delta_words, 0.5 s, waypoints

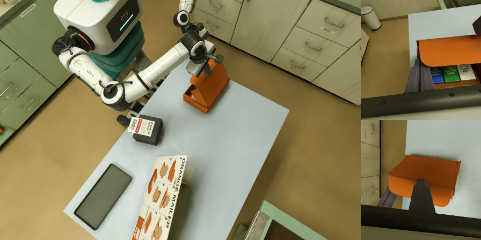R 112 749 509, 30 93 20, -55 34 -76, 0. L 158 827 616, 63 64 -44, -55 -3 -84, 2. Base. Camera 955, -1 93 35, 100 1 0

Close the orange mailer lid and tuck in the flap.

R right 1 down 10 near 1 tipaway 0 open 1 L left 2 up 2 away 1 ccw 1 open 17 B500500500
